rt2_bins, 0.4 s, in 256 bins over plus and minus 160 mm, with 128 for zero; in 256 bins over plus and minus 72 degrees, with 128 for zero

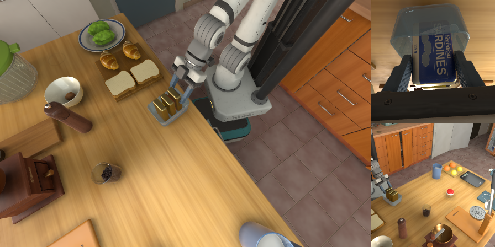R 368 188 82, 53 30 -79, -50 87 0, 57. Camera 391 492 551, -6 -37 -93, -98 20 -1

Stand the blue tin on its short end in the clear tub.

0 128 128 123 128 128 128 146
